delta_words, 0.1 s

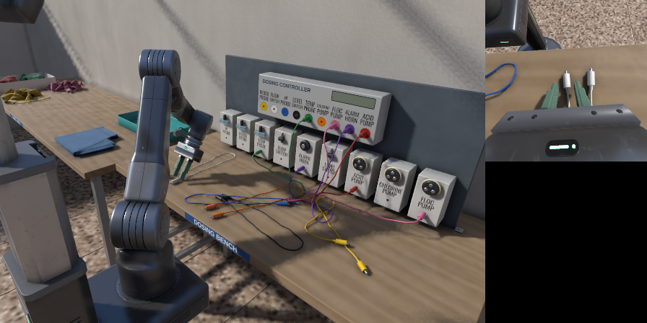R -238 586 1112, -39 82 -43, -74 0 67, 30. Base. Camera 615, 1 43 90, 100 -1 0

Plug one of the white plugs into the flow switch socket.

R left 6 down 13 near 8 tipaway 0 B500500500
